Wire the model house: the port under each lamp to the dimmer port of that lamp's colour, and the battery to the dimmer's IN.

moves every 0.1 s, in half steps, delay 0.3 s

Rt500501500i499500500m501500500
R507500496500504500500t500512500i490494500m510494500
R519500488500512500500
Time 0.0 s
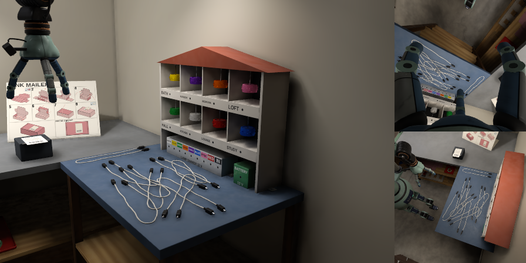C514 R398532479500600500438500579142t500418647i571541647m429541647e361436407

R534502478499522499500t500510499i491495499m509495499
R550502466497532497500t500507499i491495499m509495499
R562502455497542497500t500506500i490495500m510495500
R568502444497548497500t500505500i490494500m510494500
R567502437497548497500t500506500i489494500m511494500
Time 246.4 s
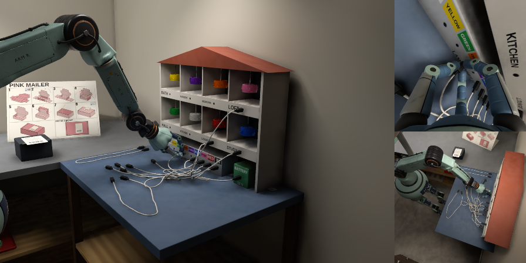C514 R481604579559565547579462453010t500491646i513508647m490510645e412492510

R502500513501516498500
R505500512500516500500
R508500507500504500500
R512500502501490498500
R514500499501482498500
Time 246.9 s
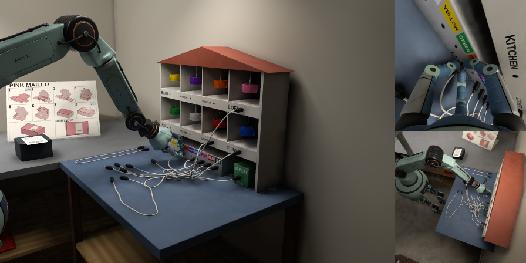C514 R481604580563565543576462448010t500490646i513508647m489509645e410493512

R516498500500482500500
R513500505500496500500
R508500511503512499500
R506500515503520499500
R509498514501518498500
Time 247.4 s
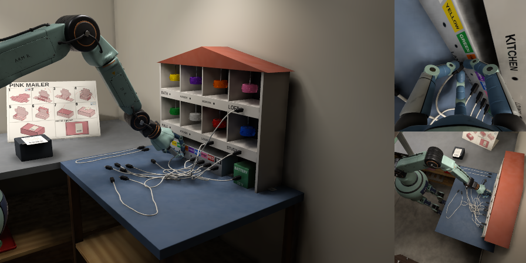C514 R483604579558566549581462455011t500489647i513508647m488508644e413492510

R511498508501504498500
R516500504501488498500
R518500501501480498500
R520500502501482498500
R517500507500498500500i502501500
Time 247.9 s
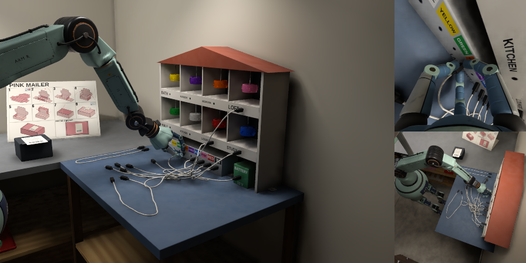C514 R483604580561565545578462450011t500489647i513507647m486506644e412493511

R514500512501512498500i503503500
R511502513i504504501
R512502511501504498500i507506502
Ri509508504
hold
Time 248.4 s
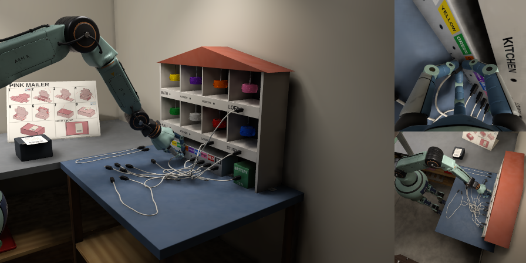C514 R483604580560565547579462452010t500489647i511506645m486505644e412493511

hold
R517496507500494500500
R520494504500488500500i503501502
R519494506503498499500i504501503
R517494511503512499500i506502503
R513498514501518498500i509506504
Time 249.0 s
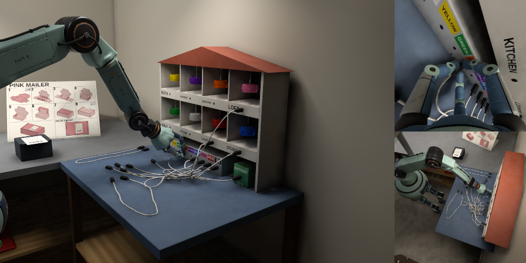C514 R483603580558565548580462455011t500489647i511507646m486506644e413493510

R514500512501516498500i514510505
R515500510500504500500i517514505
R517500507500490500500
R519498506500484500500
R521498507500486500500
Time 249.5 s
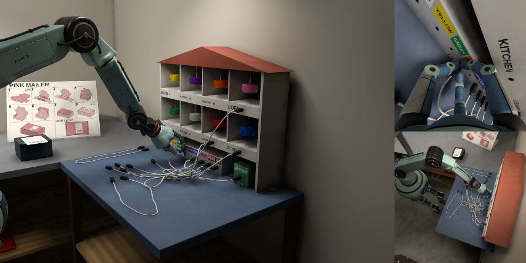C514 R483603581562565544577462448009t500489647i510505646m486506644e411493511

R520498509500498500500i505503502
R518498512500510500500i508505503
Ri511509504
R515500510500504500500i517513506
Ri522517507
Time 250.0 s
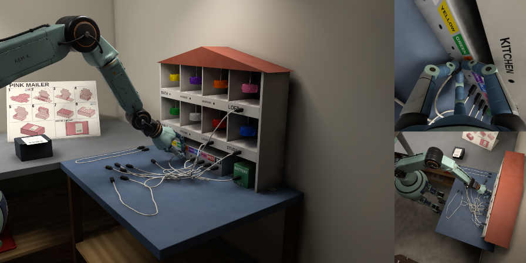C514 R484603580559565548580462454008t500489647i509504644m486506644e412493510

R518500510i524519508
hold
hold
R514498508t500507497i502501500m508493496
R511500506t500499500i500500499m500499500
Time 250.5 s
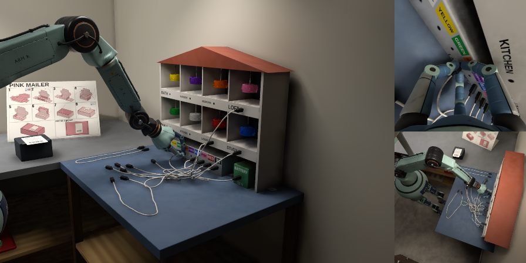C514 R484603581560565547579461452009t500489647i510505645m486506644e412493511

R509500505t500498500i503501500m498501500
R505502503t500496500i506504502m497502500
Rt500496499i508505502
R502502501m498501500
Rt500499500i510506503m500500499
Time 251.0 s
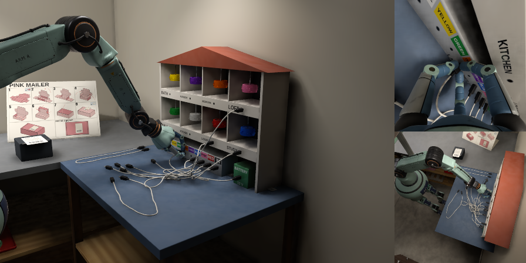C514 R484603581561564547578461452010t500486647i507503643m484508645e412493511

Ri510506504m503498500
Ri511507504m504497499
Ri512507505m504498500
R504500500i512507505m504498500
R496498495503500499500i512507505m504498499
R484498487505500496500i512507504m504497499
